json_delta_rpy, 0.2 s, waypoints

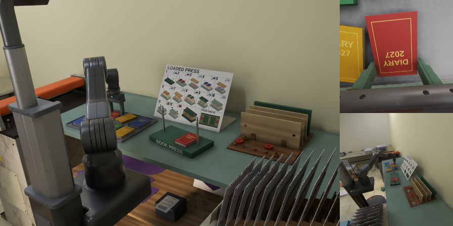R 624 498 18, 0 0 -100, 0 100 0, 73. Base. Camera -643 -861 760, 73 56 -39, 59 -81 -7

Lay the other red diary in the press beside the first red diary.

{"arm": {"position": {"x": -0.3, "y": 0.1, "z": -0.2}, "grip": 0.58}}
